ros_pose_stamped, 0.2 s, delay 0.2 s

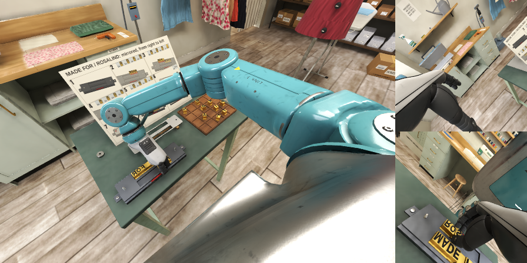R 381 -85 38, 4 1 -100, -99 -14 -4, 14, tips 15 31 124, 23 60 125, 6 60 125. L 504 353 420, 0 0 -100, -100 0 0, 96, tips 15 12 123, 21 -106 124, 4 -106 125. Base. Head -38 52. Camera 120 -46 519, 49 -38 -79, -61 -79 0
right_pose: {position: {x: 0.3806, y: -0.0852, z: 0.0383}, orientation: {x: -0.754, y: 0.657, z: -0.013, w: 0.015}}
right_gripper: {position: 0.0137}
right_thumb: {thumb_x: 0.0151, thumb_y: 0.0315, thumb_z: 0.1242}
right_index: {index_x: 0.0232, index_y: 0.0602, index_z: 0.1254}
right_middle: {middle_x: 0.0061, middle_y: 0.0601, middle_z: 0.1255}
left_pose: {position: {x: 0.5038, y: 0.3527, z: 0.4196}, orientation: {x: 0.707, y: -0.707, z: 0.000, w: 0.000}}
left_gripper: {position: 0.0960}
left_thumb: {thumb_x: 0.0152, thumb_y: 0.0120, thumb_z: 0.1231}
left_index: {index_x: 0.0212, index_y: -0.1057, index_z: 0.1242}
left_middle: {middle_x: 0.0041, middle_y: -0.1062, middle_z: 0.1253}
base: {forward: 0.0000, left: 0.0000, turn_left: 0.000}
head: {pan: -0.660, tilt: 0.906}

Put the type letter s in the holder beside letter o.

right_pose: {position: {x: 0.3829, y: -0.0859, z: 0.0372}, orientation: {x: -0.754, y: 0.657, z: 0.005, w: -0.004}}
right_gripper: {position: 0.0003}
right_thumb: {thumb_x: 0.0165, thumb_y: 0.0408, thumb_z: 0.1214}
right_index: {index_x: 0.0227, index_y: 0.0561, index_z: 0.1238}
right_middle: {middle_x: 0.0057, middle_y: 0.0562, middle_z: 0.1232}
left_pose: {position: {x: 0.5035, y: 0.3527, z: 0.4198}, orientation: {x: 0.707, y: -0.707, z: 0.000, w: 0.000}}
head: {pan: -0.658, tilt: 0.905}
